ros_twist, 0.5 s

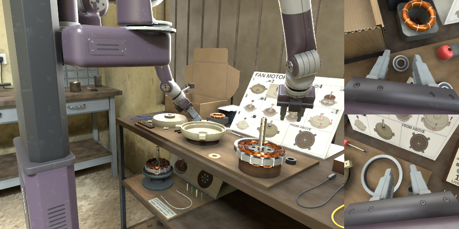R 531 -290 159, 55 36 -76, 55 -83 1, 36. L 574 210 38, 62 -26 -74, -39 -92 0, 49. Base. Camera -242 -705 352, 57 78 -24, 81 -59 1

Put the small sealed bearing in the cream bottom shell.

right_twist: {linear: {x: 0.000, y: 0.000, z: 0.000}, angular: {x: 0.00, y: 0.00, z: 0.00}}
right_gripper: {position: 0.036}
left_twist: {linear: {x: 0.001, y: 0.000, z: 0.000}, angular: {x: 0.00, y: 0.00, z: 0.00}}
left_gripper: {position: 0.006}
cmd_vel: {linear: {x: 0.000, y: 0.000}, angular: {z: 0.000}}
